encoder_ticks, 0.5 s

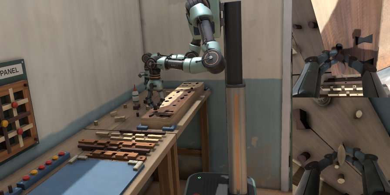R joints 11 -1 87 -2 -98 46, 482 -237 65, 1 -2 -100, 69 -72 2, 17, tips 0 -17 146, 12 18 146, -12 16 147. L joints -24 33 123 30 -91 -2, 313 326 100, 7 -2 -100, -94 33 -7, 14, tips 0 15 146, 12 -18 147, -12 -15 147. Torso joints 863. Base. Camera -68 1870 534, 26 -94 -23, -97 -25 -9
2175,2038,3041,2023,935,2575,17,0,-17,146,12,18,146,-12,16,147,1777,2419,3453,2384,1013,2028,14,0,15,146,12,-18,147,-12,-15,147,863,0,0,2048

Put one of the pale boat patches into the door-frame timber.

2027,2088,3308,2019,823,2061,2,0,-10,144,12,14,145,-12,11,145,1756,2471,3467,2422,1080,2061,0,0,11,144,12,-15,146,-12,-12,146,863,0,0,2048
